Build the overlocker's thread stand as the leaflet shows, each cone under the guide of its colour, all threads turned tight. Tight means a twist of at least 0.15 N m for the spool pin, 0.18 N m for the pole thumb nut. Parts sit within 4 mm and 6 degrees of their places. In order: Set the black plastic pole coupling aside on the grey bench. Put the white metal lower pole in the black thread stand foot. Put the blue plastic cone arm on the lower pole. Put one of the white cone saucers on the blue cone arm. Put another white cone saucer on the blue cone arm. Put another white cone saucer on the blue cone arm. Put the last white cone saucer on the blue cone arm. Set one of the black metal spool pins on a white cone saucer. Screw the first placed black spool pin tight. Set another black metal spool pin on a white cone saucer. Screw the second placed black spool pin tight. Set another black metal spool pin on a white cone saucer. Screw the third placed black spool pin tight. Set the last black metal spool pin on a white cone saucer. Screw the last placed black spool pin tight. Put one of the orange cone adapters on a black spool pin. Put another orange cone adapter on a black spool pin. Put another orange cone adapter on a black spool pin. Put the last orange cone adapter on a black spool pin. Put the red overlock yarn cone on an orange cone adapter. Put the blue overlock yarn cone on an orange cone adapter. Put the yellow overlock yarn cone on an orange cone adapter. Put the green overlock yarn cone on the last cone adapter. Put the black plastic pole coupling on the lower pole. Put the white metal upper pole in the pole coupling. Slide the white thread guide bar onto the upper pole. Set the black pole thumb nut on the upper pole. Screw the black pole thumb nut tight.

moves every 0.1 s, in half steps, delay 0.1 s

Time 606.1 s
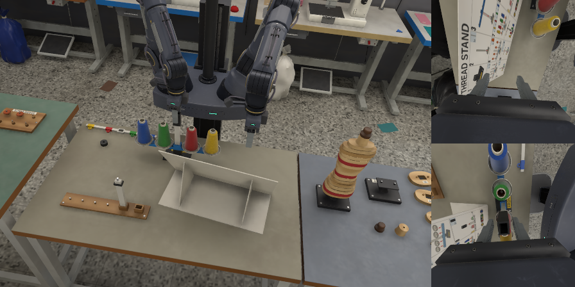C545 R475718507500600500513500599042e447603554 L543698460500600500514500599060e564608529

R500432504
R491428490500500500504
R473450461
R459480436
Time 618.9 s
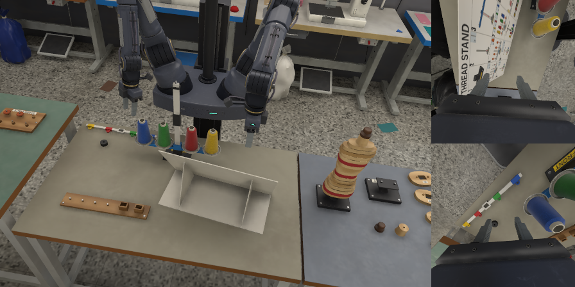C545 R420736534487599489567500426050e426604569 L542698459500600500514500599060e564608529

R480520511499522504500e527506438
R483520510499520502500e537508431
R484520513502520501500e502512451
R484518513499520502500e459516484
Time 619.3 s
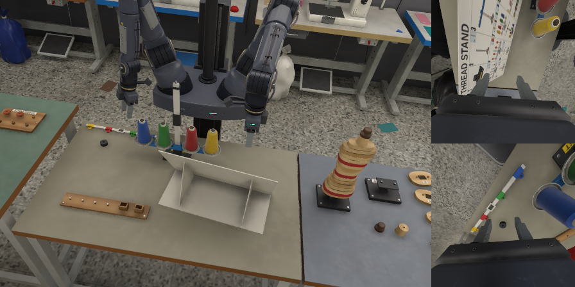C545 R416741536485598490554500416050e432605555 L542698460500600500514500599060e564608529

R478520511497522503500e441520498
R474528511497530503500e435528489
R471536512499536504500e434538476
R472540515499540504500
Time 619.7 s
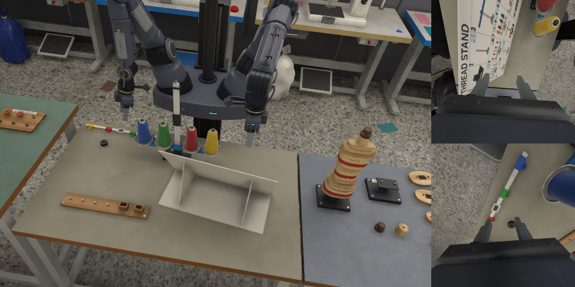C545 R411746538481598493536500407050e421610552 L542698460500600500514500599060e564608529

R474542517499540504500
R479546515499542502500e427556479
R484550513499544502500e407570501
R487550512499542504500e395582525
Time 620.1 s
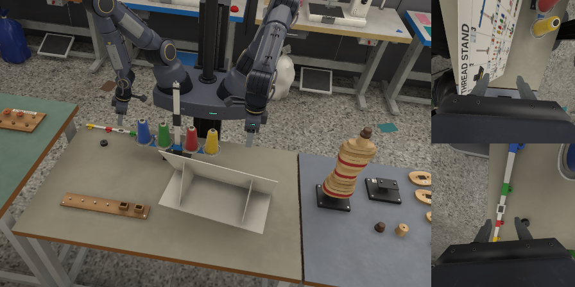C545 R406756541478597499506500400050e406621546 L542698460500600500514500599060e564608529

R493542508499534504500e408580536
R499528504499524502500e435562534
R501514503e466536521
hold
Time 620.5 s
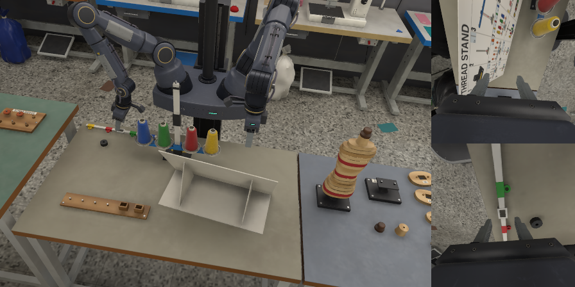C545 R404765542476597504483500401050e386637552 L542698460500600500514500599060e564608529

hold
hold
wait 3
R504500501
hold
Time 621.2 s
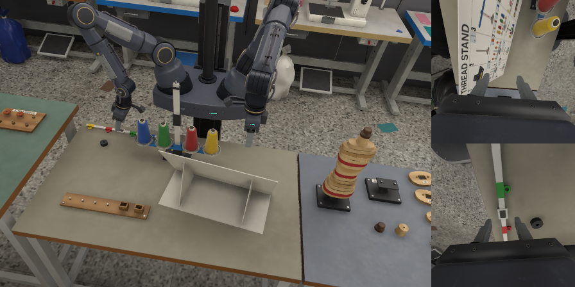C545 R404765542476597504483500401050e385638553 L542698460500600500514500599060e564608529

hold
R502506501e489516506
R502516501e477532510
R499528502e468546509
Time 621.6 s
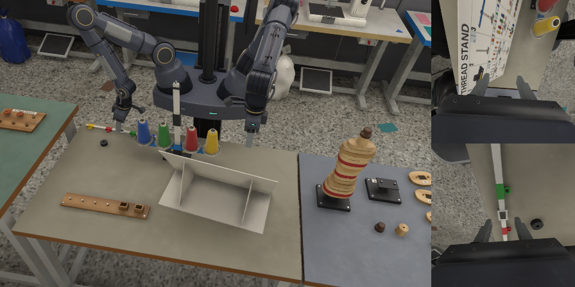C545 R405766542476597504484500401050e384640553 L542698460500600500514500599060e564608529

R499532502e469554507
R502528501e474546507
R502520501e483534506
hold
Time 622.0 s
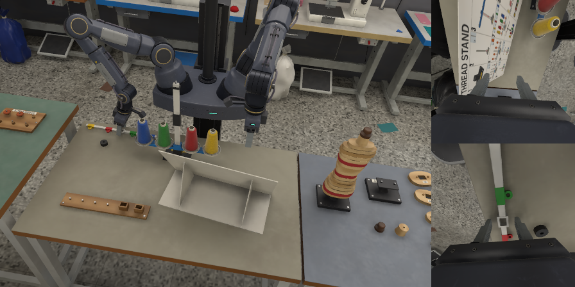C545 R405772542476597504483500401050e378650555 L542698460500600500514500599060e564608529

R501502503
hold
R501498503500500500460
R501498503500500500460
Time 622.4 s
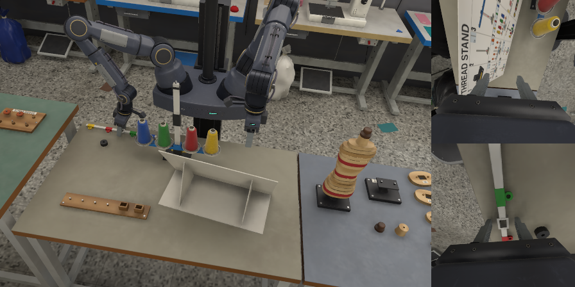C545 R404773542476597504484500401050e377652555 L542698460500600500514500599060e564608529

R502498501500500500460
R502500501500500500460
R500500500500500500466
hold
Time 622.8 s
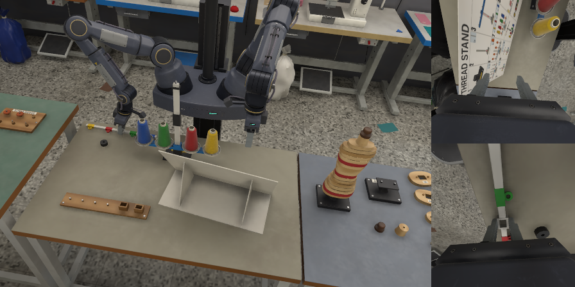C545 R405773542476597504483500401024e377652555 L542698460500600500514500599060e564608529

hold
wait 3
R501484503e501490513
R501466503
R501438503
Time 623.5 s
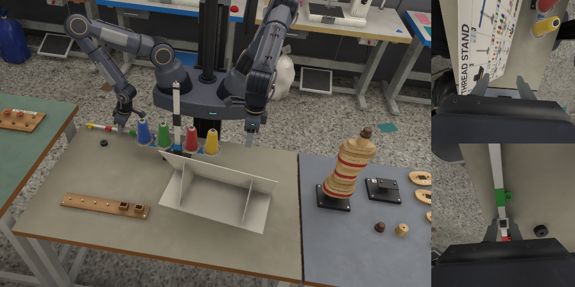C545 R404771542476597504483500401024e377651556 L542698460500600500514500599060e564608529

R502414501
R502400501
R501394503
R501394503
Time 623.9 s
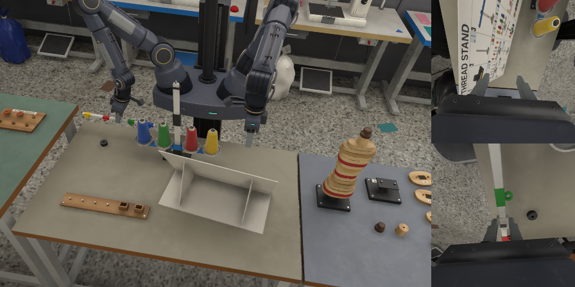C545 R404752542476597504484500401024e389629563 L542698460500600500514500599060e564608529

R500394500
R501396492
R501400481500498500500
R503412467500480500500
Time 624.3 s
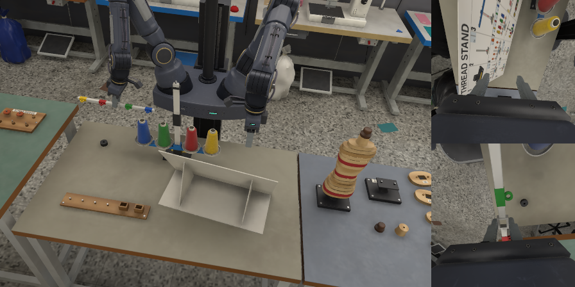C545 R404729541476597504484500401024e416607578 L542698460500600500514500599060e564608529

R503430454501462498500
R501440438500450500500
R502448430500446500500
R504452426500446500500
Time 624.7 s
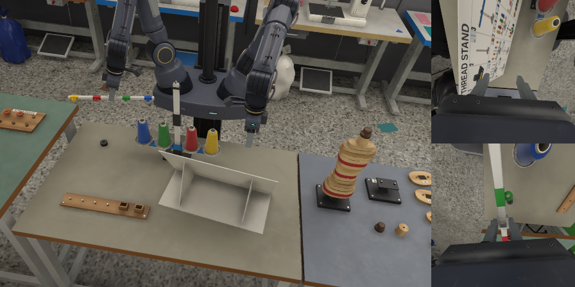C545 R405714529476597496514500401024e431603586 L542698460500600500514500599060e564608528

R504452426500446500500
R507448429500444500500
R513446436500444500500
R517446447500446500500
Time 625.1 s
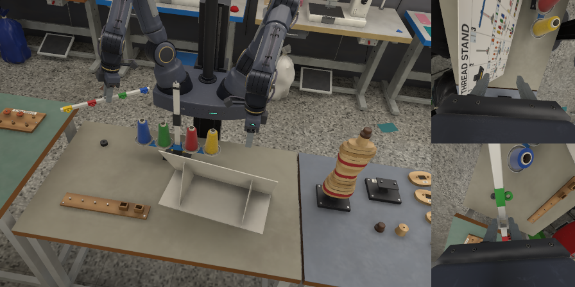C545 R406703513480597487553500415024e428603586 L542698460500600500514500599060e564608529

R520448456500446500500
R520452467500446500500
R521458476500444500500
R520460482498446499500
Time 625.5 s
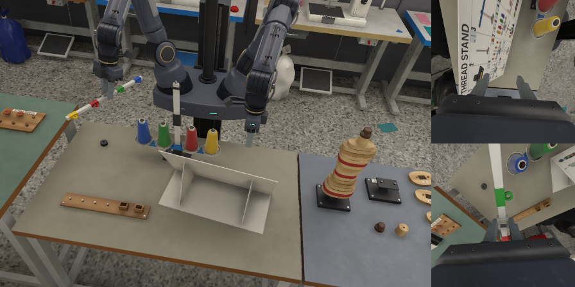C545 R411692503486597481583500444024e428603586 L542698460500600500514500599060e564608529

R521460485497446501500
R526458489499446502500
R527458492500446500500
R528456494500444500500
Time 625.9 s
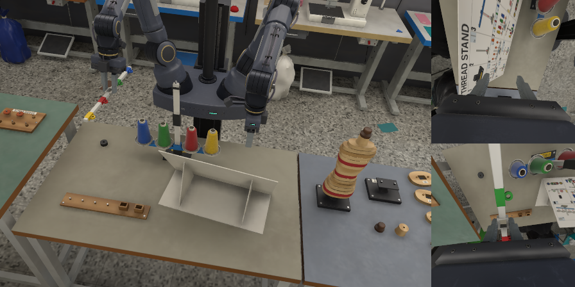C545 R416683500495597476598500482024e429603588 L542698460500600500514500599060e564608529

R529456497500444500500
R532458500500444500500
R534462501500446500500
R534464501500446500500
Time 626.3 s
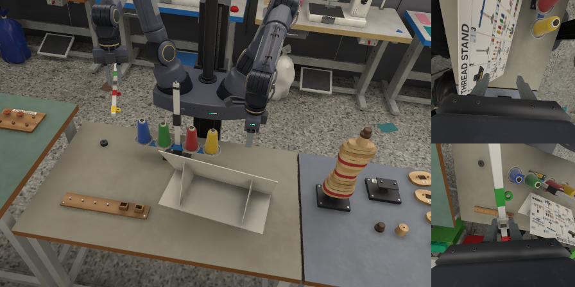C545 R422674499506597476597500524024e429603589 L542698460500600500514500599060e564608529

R536468502500446500500
R540472503500446500500
R545472505500446500500
R565470509500446500500
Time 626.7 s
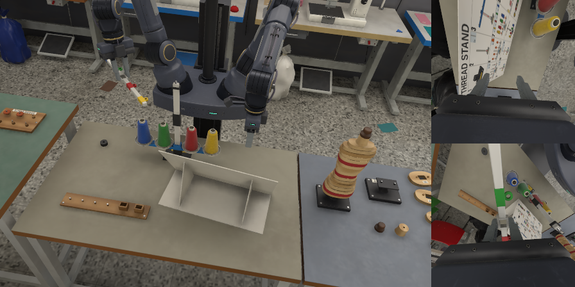C545 R431668499515597481579500561024e428604589 L542698460500600500514500599060e564608529

R591468515500446500500
R605478519500450500500
R608490522500452500500
R607498524500452500500
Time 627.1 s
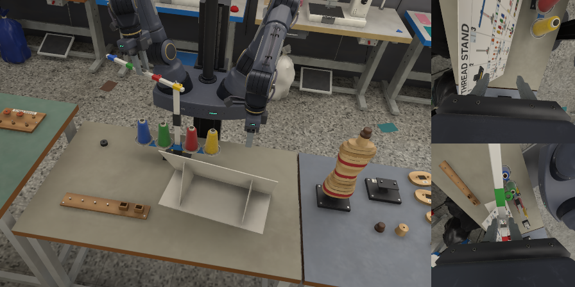C545 R450663502520597488550500587024e426604587 L542698460500600500514500599060e564608529

R602502524501454498500
R592514524501460498500
R576528520501466498500
R545532512498480499500
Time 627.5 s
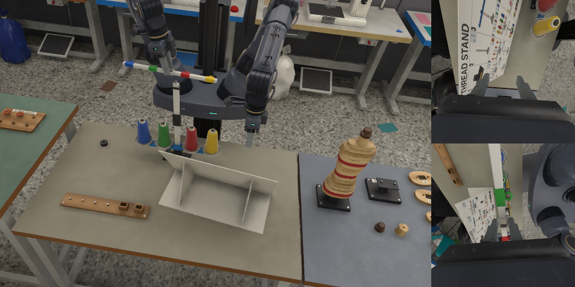C545 R471665507523597496519500598024e422605580 L542698460500600500514500599060e564608529

R517530505
R501518503
hold
hold
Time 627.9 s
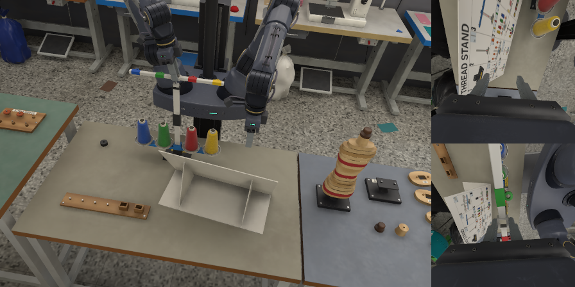C545 R475670508524597496513501599024e421605577 L542698460500600500514500599060e564608529

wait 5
R499502502
R499506502
R499508502
R499506502
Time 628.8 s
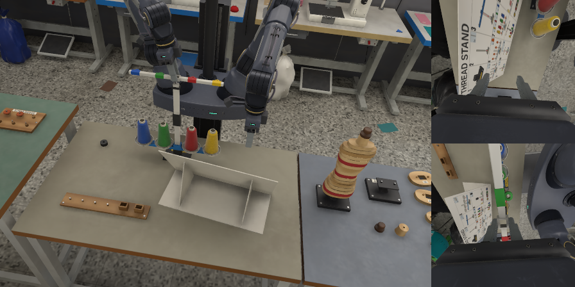C545 R475671508524597496513501599024e421605577 L542698460500600500514500599060e564608529

R499506504
R500508504
R501508503
R501510503
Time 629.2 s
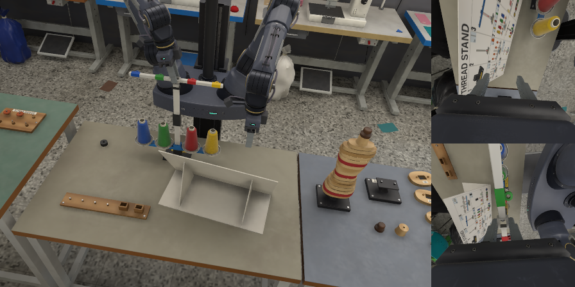C545 R475673508524597496513501599024e421605577 L542698460500600500514500599060e564608529

R499510502
R499510502
R501510503
R501510503
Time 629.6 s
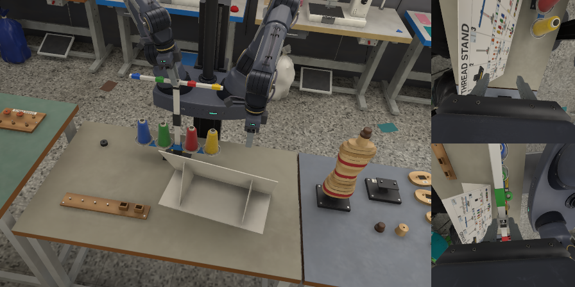C545 R475676508524597496513501599024e421605576 L542698460500600500514500599060e564608529

R501510503e493504491
R499510502
R499508502
hold
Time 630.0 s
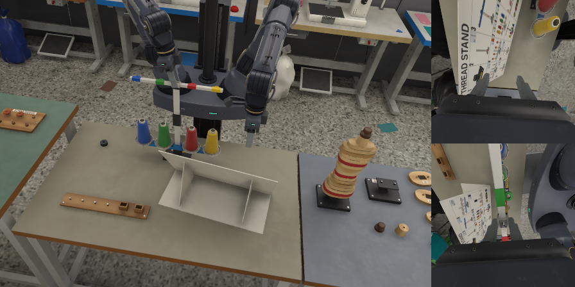C545 R475678508524597496513501599024e420606575 L542698460500600500514500599060e564608529

R499498502
R499498502
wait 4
R501500503500500500520
hold
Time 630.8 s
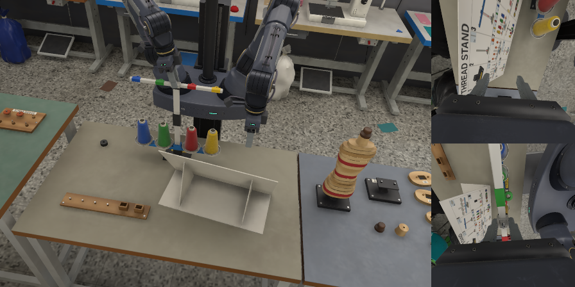C545 R475678508524597496513501599024e420606575 L542698460500600500514500599060e564608529

hold
hold
hold
hold
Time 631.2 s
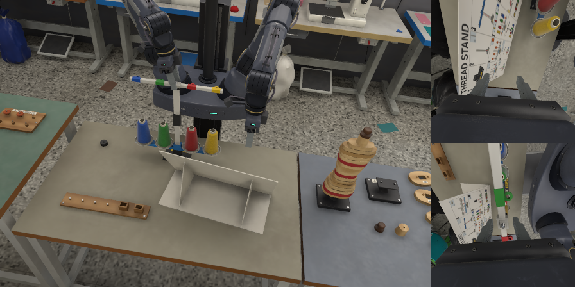C545 R475678508524597496513500599044e420606575 L542698460500600500514500599060e564608529

R499496502
R499484502
R497468503500500500512
R484450507500498500500
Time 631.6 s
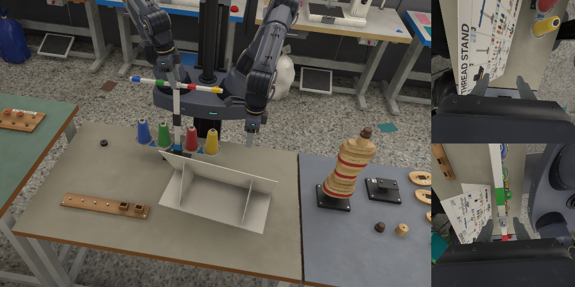C545 R475676508524597496513500599044e420606575 L542698460500600500514500599060e564608529

R464444509501496503500
R432466514501494507500
R407494516501492509500
R395506520501492509500
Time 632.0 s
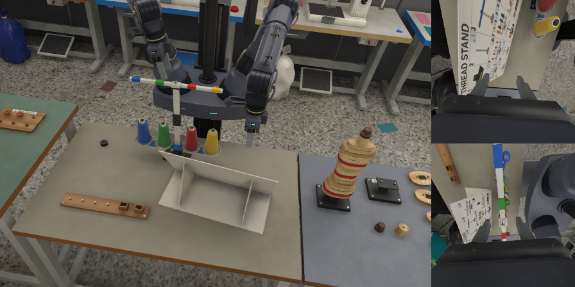C545 R464668509521598498510500600056e423605582 L542698460500600500514500599060e564608529

R395506520501492509500
R393506519501490509500
R393506519501490509500
R393506519500492511500
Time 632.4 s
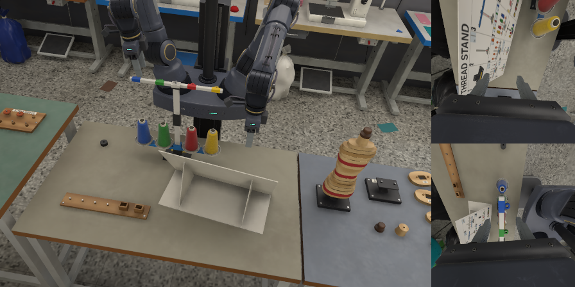C545 R440669513515599499503500600056e429604591 L542698460500600500514500599060e564608529

R395506520500492511500
R391506519500490511500
R392506517500490511500
R396514518500490511500
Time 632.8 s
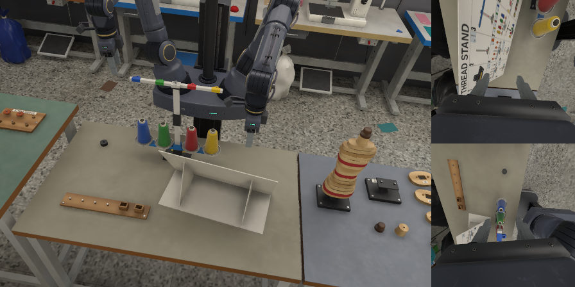C545 R417670517508600500496500600056e431603593 L542698460500600500514500599060e564608529

R398524517500490511500
R407546516500492511500
R426566513499494508500
R449584509
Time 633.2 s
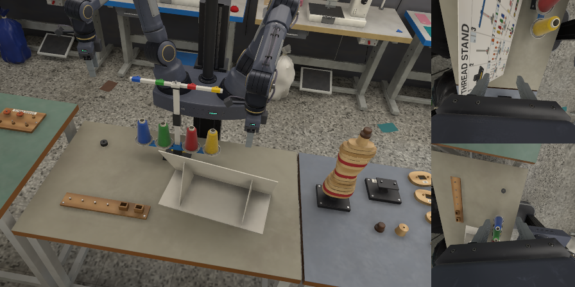C545 R395678520501600500489500599056e429603589 L542698460500600500514500599060e564608529

R470596505499498502500
R488602502
R499606502
R501604503
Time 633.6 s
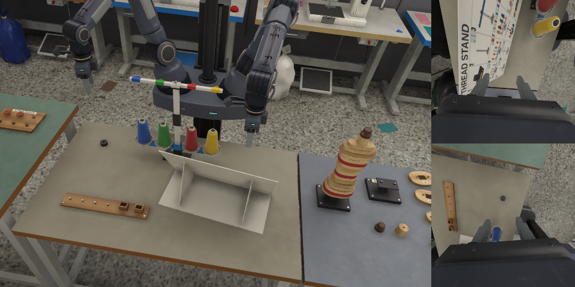C545 R389700521501600500488500599056e424604583 L542698460500600500514500599060e564608529

R501602503
R502602501e448526458
R502604501
R501604503
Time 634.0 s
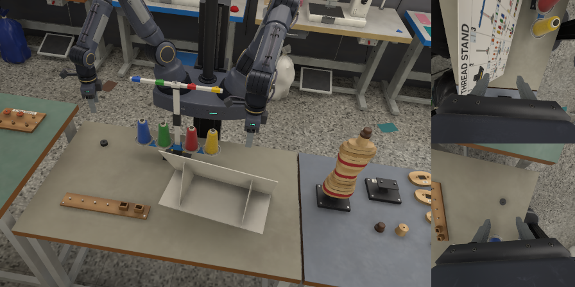C545 R389723521500600500488500599056e414609573 L542698460500600500514500599060e564608529

R502602501
R502602501
R501604503
R501598503
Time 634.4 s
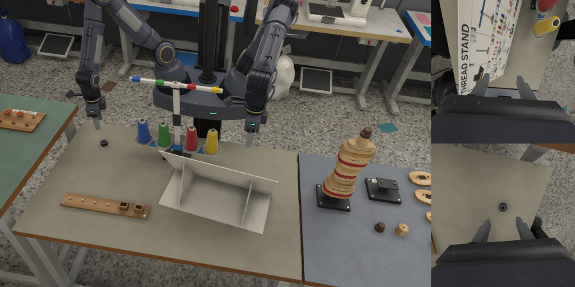C545 R389747521501600500488500599056e401619561 L542698460500600500514500599060e564608529

R502588501
R502568501
R499542502
R501518503
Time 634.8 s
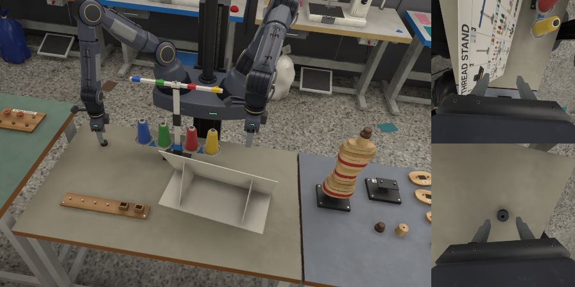C545 R389764521501600500488500599056e393631548 L542698460500600500514500599060e564608529

hold
hold
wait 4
R502498501
hold
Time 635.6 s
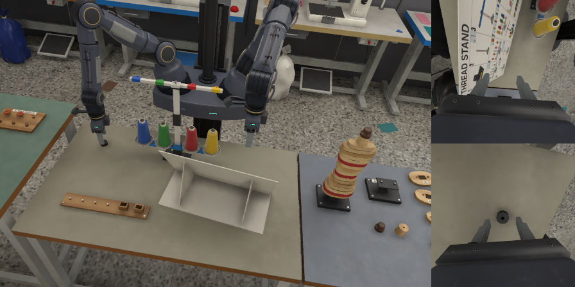C545 R390766521500600500488500599056e393633546 L542698460500600500514500599060e564608529

hold
R502506501
R502516501
R502524501
R502530501
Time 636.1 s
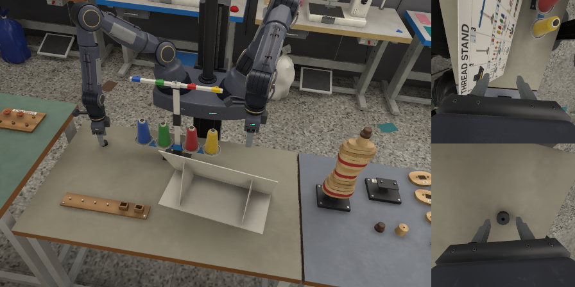C545 R390768521500600500488500599056e393634544 L542698460500600500514500599060e564608529

R502526501
R502518501
R502508501
hold
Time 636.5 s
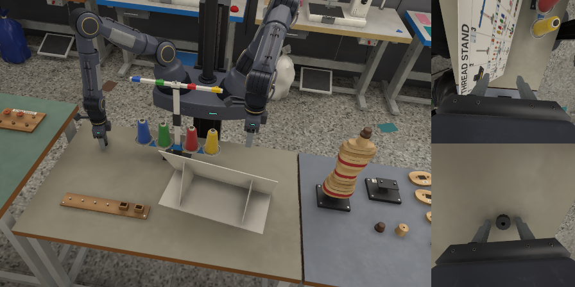C545 R390774521500600500488500599056e392639540 L542698460500600500514500599060e564608529

hold
R501498503500500500460
R501498503500500500460
R501498503500500500460
R502498501500500500460
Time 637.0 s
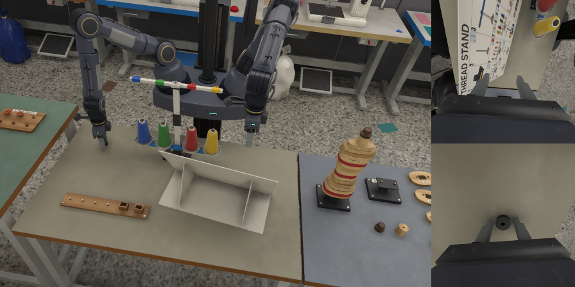C545 R390773521500600500488500599039e391639540 L542698460500600500514500599060e564608529

R502498501500500500468
hold
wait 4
R499484502
R499464502
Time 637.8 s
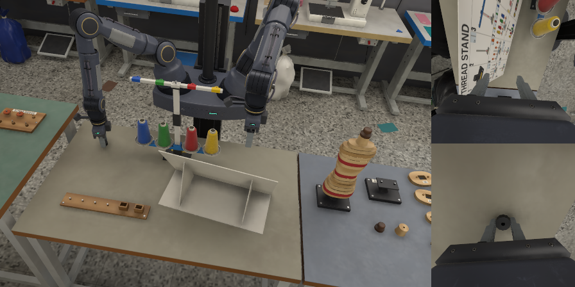C545 R390773521500600500488500599031e391639540 L542698460500600500514500599060e564608529

R502436501
R502412501
R501398503
R501394503
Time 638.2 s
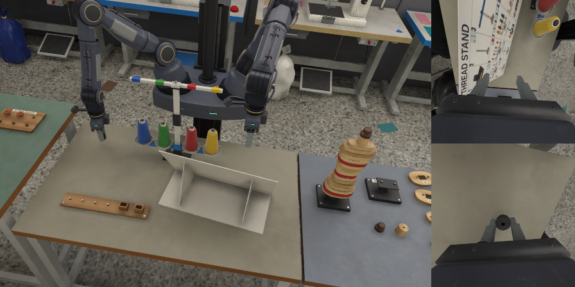C545 R390760521500600500488500599031e395629549 L542698460500600500514500599060e564608529

R502392501
R502392501
R502390501
R502394501500500500500
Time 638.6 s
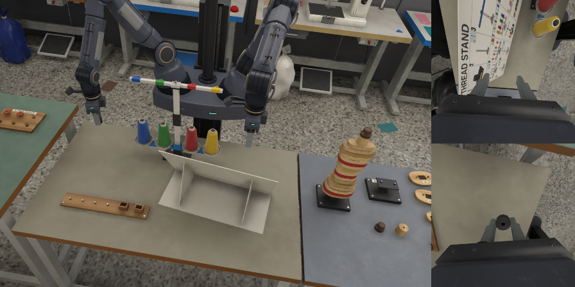C545 R390737521500600500488500599031e405615565 L542698460500600500514500599060e564608529

R502390501
R501392503
R499392502
R500392500
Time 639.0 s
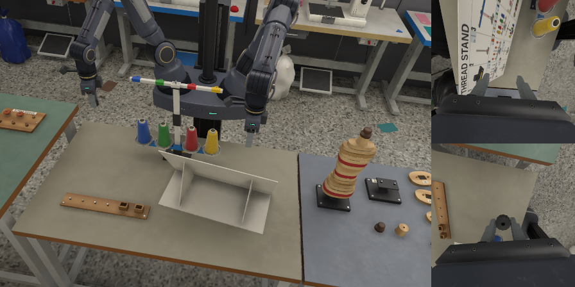C545 R390713521500600500488500599031e418607577 L542698460500600500514500599060e564608529

R503392499
R508392501
R524400499
R536410495500498500500
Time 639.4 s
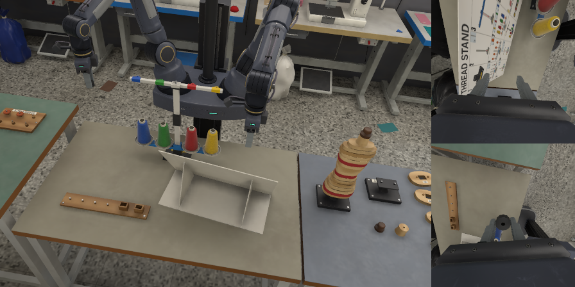C545 R391689521500600500488500599031e427604585 L542698460500600500514500599060e564608529

R541436495500484500500
R538458496500470500500
R541472495500464500500
R545480495501464498500
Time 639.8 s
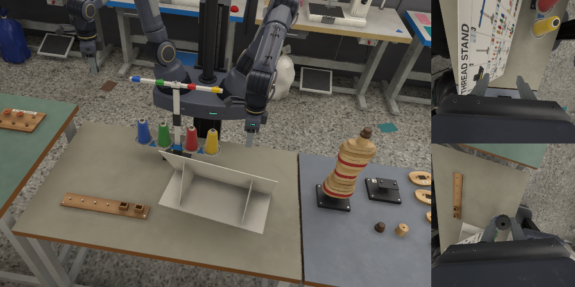C545 R399674519500600500476500597031e431603590 L542698460500600500514500599060e564608529

R550484494501462498500
R554486494500462500500
R559490493500464500500
R563492493500464500500
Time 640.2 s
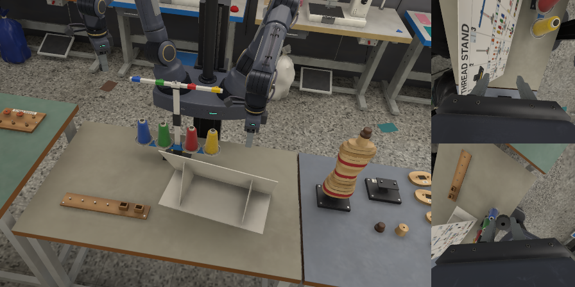C545 R409671518500600500450500586031e431604592 L542698460500600500514500599060e564608529

R564494491500464500500
R564494491500462500500
R561494492499462497500
R561492492499464497500
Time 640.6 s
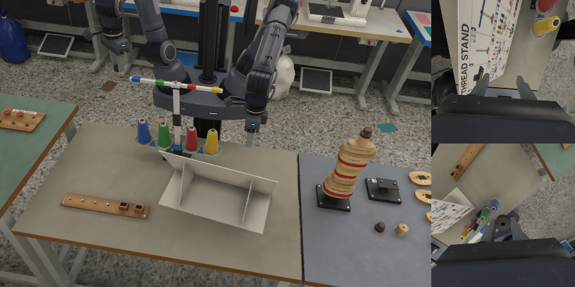C545 R423669515499600500428499569031e430604593 L542698460500600500514500599060e564608529

R561494492500464500500
R563494493500464500500
R563494493500464500500
R563492493500462500500
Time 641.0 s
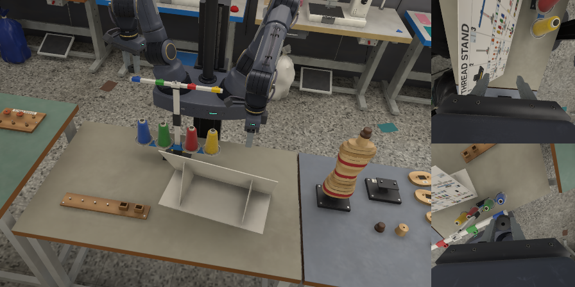C545 R437668513500600500411500546031e428604591 L542698460500600500514500599060e564608529

R561494492501464498500
R564494491499464497500
R561494492498464499500
R561492492500464500500
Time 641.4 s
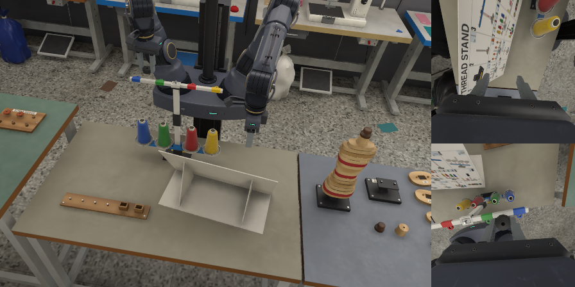C545 R451667511500600500402500520031e424605585 L542698460500600500514500599060e564608529

R563494493500462500500
R563494493500462500500
R561494492500464500500
R559496493501464498500
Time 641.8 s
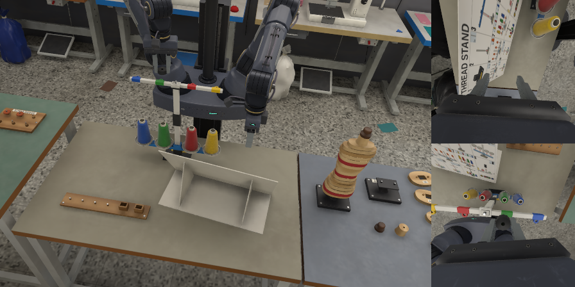C545 R464666509499600500400499491031e421605575 L542698460500600500514500599060e564608529

R545508495501466498500e492508451
R531520497498468499500
R515522500498476499500
R506518502500484500500
